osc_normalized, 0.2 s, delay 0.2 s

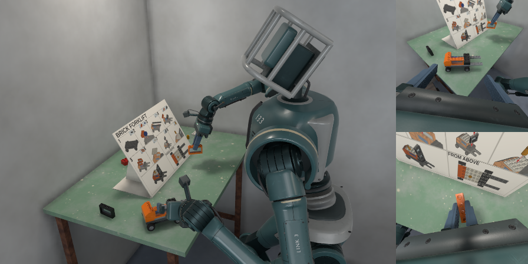R 436 -299 109, 31 14 -94, 42 -91 1, 15. L 336 206 172, 51 -70 -49, -85 -48 -20, 110. Base. Camera 40 964 802, 26 -87 -43, -96 -28 -3

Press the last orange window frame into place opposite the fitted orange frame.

[0.027, 0.294, 0.020, 0.005, -0.001, 0.045, 1.00, 0.000, 0.000, 0.000, 0.000, 0.000, 0.000, -1.00, 0.000, 0.000, 0.000]
